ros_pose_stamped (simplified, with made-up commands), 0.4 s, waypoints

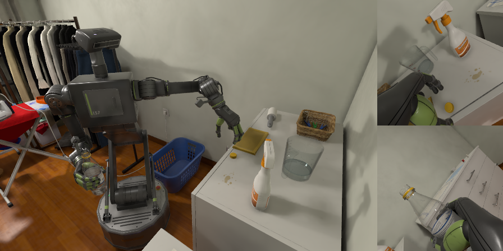R 431 14 43, 42 91 0, 90 -42 7, 25, tips 15 26 123, 20 71 124, 4 63 124, -12 64 121, -28 70 109. L 386 540 113, -1 0 -100, -72 -69 1, 60, tips 15 -9 124, 24 -85 126, 7 -85 125, -10 -40 66, -21 -39 59. Camera 1033 276 562, -86 13 -49, 17 99 -3
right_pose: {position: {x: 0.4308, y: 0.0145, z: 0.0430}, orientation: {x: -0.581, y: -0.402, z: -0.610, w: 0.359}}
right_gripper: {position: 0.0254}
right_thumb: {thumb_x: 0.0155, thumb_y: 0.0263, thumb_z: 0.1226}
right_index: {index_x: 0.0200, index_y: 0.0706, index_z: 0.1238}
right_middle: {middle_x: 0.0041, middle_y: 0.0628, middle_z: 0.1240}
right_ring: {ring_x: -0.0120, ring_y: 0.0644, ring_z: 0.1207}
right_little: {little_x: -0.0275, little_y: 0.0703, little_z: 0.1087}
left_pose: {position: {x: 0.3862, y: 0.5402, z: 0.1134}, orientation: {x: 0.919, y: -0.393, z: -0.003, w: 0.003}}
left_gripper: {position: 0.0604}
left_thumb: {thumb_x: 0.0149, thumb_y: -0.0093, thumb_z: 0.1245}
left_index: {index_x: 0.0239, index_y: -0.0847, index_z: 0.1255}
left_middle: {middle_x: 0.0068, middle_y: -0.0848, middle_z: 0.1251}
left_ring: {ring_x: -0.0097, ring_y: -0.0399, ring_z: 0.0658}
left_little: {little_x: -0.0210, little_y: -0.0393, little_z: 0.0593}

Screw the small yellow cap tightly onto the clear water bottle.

right_pose: {position: {x: 0.4308, y: 0.0145, z: 0.0435}, orientation: {x: -0.581, y: -0.401, z: -0.610, w: 0.360}}
right_gripper: {position: 0.0108}
right_thumb: {thumb_x: 0.0162, thumb_y: 0.0582, thumb_z: 0.1106}
right_index: {index_x: 0.0201, index_y: 0.0547, index_z: 0.1202}
right_middle: {middle_x: 0.0048, middle_y: 0.0536, middle_z: 0.1197}
right_ring: {ring_x: -0.0118, ring_y: 0.0593, ring_z: 0.1188}
right_little: {little_x: -0.0267, little_y: 0.0665, little_z: 0.1084}
left_pose: {position: {x: 0.3834, y: 0.5770, z: 0.0733}, orientation: {x: 0.927, y: -0.375, z: -0.002, w: 0.001}}
left_gripper: {position: 0.0603}
left_thumb: {thumb_x: 0.0147, thumb_y: -0.0087, thumb_z: 0.1245}
left_index: {index_x: 0.0240, index_y: -0.0846, index_z: 0.1256}
left_middle: {middle_x: 0.0068, middle_y: -0.0847, middle_z: 0.1251}
left_ring: {ring_x: -0.0098, ring_y: -0.0398, ring_z: 0.0657}
left_little: {little_x: -0.0215, little_y: -0.0394, little_z: 0.0587}
